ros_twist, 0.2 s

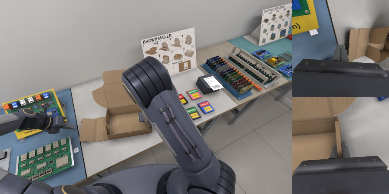R 456 -95 825, 51 0 -86, -1 -100 0, 9. L 448 325 844, 16 -50 -85, -7 -87 49, 1. Base. Head -10 52. Camera 43 -10 1545, 61 -11 -79, -17 -98 0

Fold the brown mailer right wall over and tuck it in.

right_twist: {linear: {x: 0.000, y: 0.000, z: 0.000}, angular: {x: 0.00, y: 0.00, z: 0.00}}
right_gripper: {position: 0.007}
left_twist: {linear: {x: 0.000, y: 0.000, z: 0.000}, angular: {x: 0.00, y: 0.00, z: 0.00}}
left_gripper: {position: 0.005}
cmd_vel: {linear: {x: 0.000, y: 0.000}, angular: {z: 0.00}}
head: {pan: 0.00, tilt: 0.00}
